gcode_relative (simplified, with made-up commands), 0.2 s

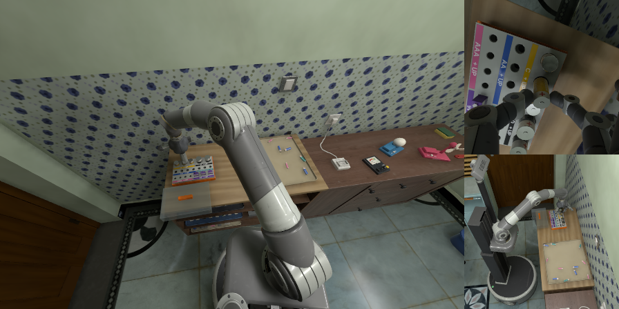R 542 482 931, 1 4 -100, 87 50 3, 22, tips 0 -24 176, 30 111 167, 0 21 178, -30 111 167. Base. Camera 16 162 1651, 62 4 -78, 7 -100 0

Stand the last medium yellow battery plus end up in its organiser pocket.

G91 G1 X-1.0 Y0.7 Z-3.3 A0.0 B0.0 C0.0 S7.0
